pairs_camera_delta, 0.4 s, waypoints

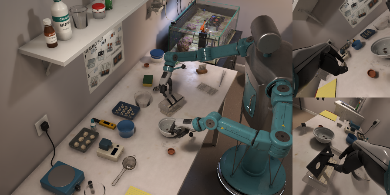R 130 -22 1884, 22 86 46, -70 47 -55, 14, tips 15 26 125, 15 67 126, 6 44 74. L 145 178 1504, -29 67 68, 90 43 -5, 9, tips 15 -30 124, 15 -64 125, 7 -44 74. Base. Camera 1288, -2 -77 -63

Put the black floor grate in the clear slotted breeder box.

R: position x=+4 y=+34 z=+22 rotation rx=+0.5 ry=-0.6 rz=+0.8 grip=+1 thumb thumb_x=+0 thumb_y=+0 thumb_z=+0 index index_x=-1 index_y=+1 index_z=+0 middle middle_x=+0 middle_y=+0 middle_z=+0 | L: position x=+0 y=+0 z=+0 grip=-1 thumb thumb_x=+0 thumb_y=+0 thumb_z=+0 index index_x=+0 index_y=+0 index_z=+0 middle middle_x=+0 middle_y=+0 middle_z=+0 | base forward=+0 left=+0 turn_left=+0.0
